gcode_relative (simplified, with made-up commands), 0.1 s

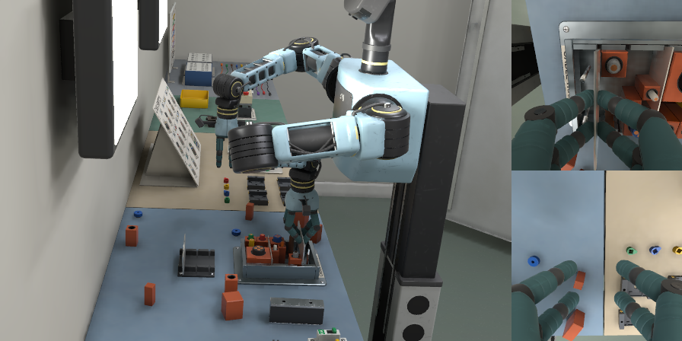R 379 -322 1051, 0 0 -100, 0 -100 0, 37, tips 19 -27 131, 19 27 131, -19 27 131, -19 -27 131. L 187 2 974, -7 -5 -100, 100 0 -7, 0, tips 18 6 131, 19 -7 131, -19 -7 130, -19 6 131. Base. Camera 436 1490 1722, -8 -93 -36, -100 6 6

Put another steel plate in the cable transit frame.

T1 G91 G1 X0.0 Y0.0 Z0.0 A0.0 B0.0 C0.0 S37.0
T2 G91 G1 X0.0 Y1.0 Z-2.4 A0.0 B0.0 C0.0 S0.5
